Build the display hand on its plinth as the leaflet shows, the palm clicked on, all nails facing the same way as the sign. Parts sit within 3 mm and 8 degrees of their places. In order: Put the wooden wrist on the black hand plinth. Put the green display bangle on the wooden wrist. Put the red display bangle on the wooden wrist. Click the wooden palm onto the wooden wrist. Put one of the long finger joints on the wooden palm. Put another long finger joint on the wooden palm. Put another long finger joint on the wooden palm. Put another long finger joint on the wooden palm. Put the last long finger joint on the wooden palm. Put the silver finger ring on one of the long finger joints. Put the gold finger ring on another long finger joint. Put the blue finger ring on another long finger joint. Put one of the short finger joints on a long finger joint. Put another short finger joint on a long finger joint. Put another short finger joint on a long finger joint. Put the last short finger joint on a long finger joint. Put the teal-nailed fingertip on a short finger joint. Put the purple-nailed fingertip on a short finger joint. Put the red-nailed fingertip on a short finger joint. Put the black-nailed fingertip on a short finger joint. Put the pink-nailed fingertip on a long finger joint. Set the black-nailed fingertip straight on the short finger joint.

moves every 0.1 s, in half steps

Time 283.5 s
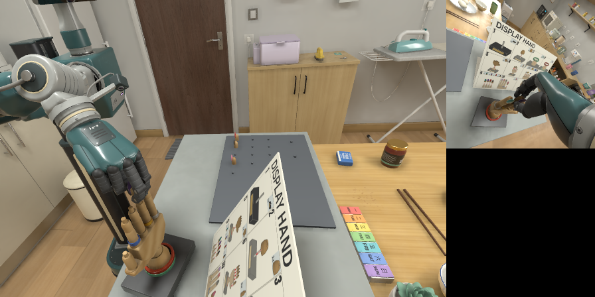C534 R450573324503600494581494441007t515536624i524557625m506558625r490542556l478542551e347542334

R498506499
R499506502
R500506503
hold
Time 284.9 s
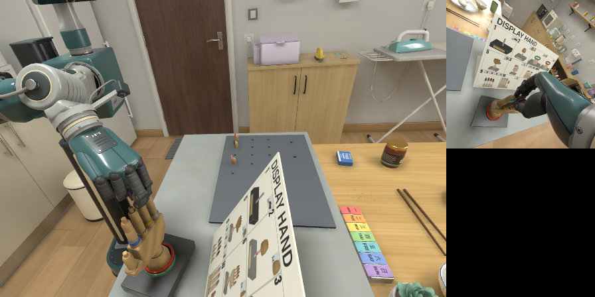C534 R450576324503600494581494441007t515535624i524557625m506558625r490542556l478542551e346542335

Ri500501500m500501500
Rt500499500i500502500m500502500
Rt500498500i500503500m500503500
Rt500497500i500503500m500503500
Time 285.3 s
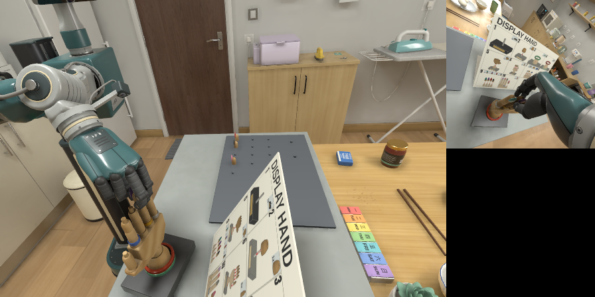C534 R450576324503600494581494441012t515533624i524560625m506561625r490542556l478542551e346542335

Rt500495500i500506500m500505500r500500503l500499503
Rr500499504
Rr500497505l501498506
Rm501501500r500499505
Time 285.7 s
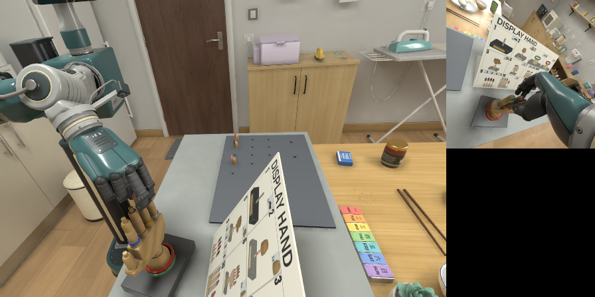C534 R450576324503600494581494441021t515529624i524565625m506565625r490541560l478540554e346542335

Rr500500504l500500503
Rr500501503l500500502
Rr500500502l500500502
Rr500500502
hold
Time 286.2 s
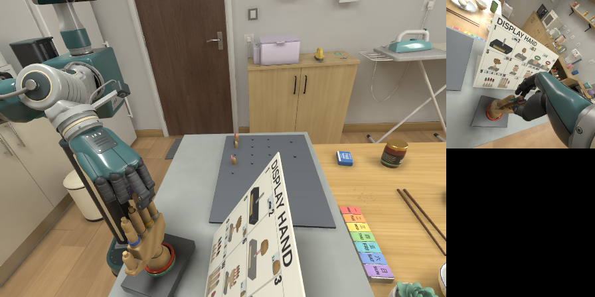C534 R450576324503600494581494441021t515529624i524565625m507565625r490540565l479540559e346542335

R500488503t500498500i499502500m500502500l500499501
R500466503
R502450513i500502500
R509442529
